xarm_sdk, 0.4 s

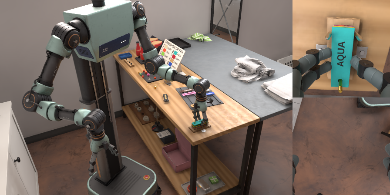R 347 -385 146, 0 0 -100, 0 100 0, 126, tips 0 -75 146, 12 74 147, -12 74 147. L 508 235 47, 0 0 -100, 87 -49 0, 26, tips 0 22 145, 12 -21 146, -12 -21 146. Base. Camera 1056 -906 976, -55 66 -51, 79 60 -7
right.set_servo_cartesian([346.8, -385.1, 145.7, 179.9, -0.1, -180.0])
right.set_gripper_position(850)
right.move_thumb(0.0, -74.9, 145.6)
right.move_index(11.5, 73.7, 146.7)
right.move_middle(-11.5, 73.7, 146.7)
left.set_servo_cartesian([508.3, 235.1, 47.4, 179.8, 0.0, 60.6])
left.set_gripper_position(176)
left.move_thumb(0.0, 22.0, 145.1)
left.move_index(11.5, -21.2, 146.4)
left.move_middle(-11.5, -21.2, 146.1)
base.move(0.0, 0.0, 0.0)

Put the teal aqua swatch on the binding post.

right.set_servo_cartesian([346.9, -385.1, 145.7, 180.0, -0.2, -180.0])
right.move_index(11.5, 73.6, 146.8)
right.move_middle(-11.5, 73.6, 146.8)
left.set_servo_cartesian([508.5, 235.2, 42.4, 179.9, -0.1, 60.6])
left.set_gripper_position(232)
left.move_thumb(0.0, 25.9, 145.2)
left.move_index(11.5, -24.9, 146.4)
left.move_middle(-11.5, -24.8, 146.2)
